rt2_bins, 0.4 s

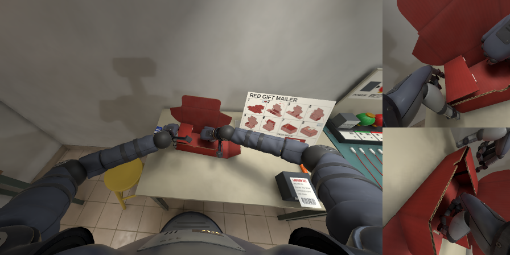R 577 -102 794, 42 -22 -88, 29 95 -10, 0, tips 25 33 108, 20 48 106, 6 48 63, -10 43 56, -22 42 51. L 551 85 854, 19 -4 -98, -98 6 -20, 67, tips 15 12 123, 15 -97 126, 6 -44 74, -10 -40 65, -21 -39 59. Base. Head 0 50. Camera 124 1 1443, 64 0 -77, 0 -100 0

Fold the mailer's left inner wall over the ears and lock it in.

0 128 128 128 128 128 128 255 128 128 128 128 128 128 128 128 128 128 128 128 128 128 128 129 130 129 126 134 167 76 128 128 128 128 128 128 128 128 128 128 128 128 128 128 128 128 128 128 128 128
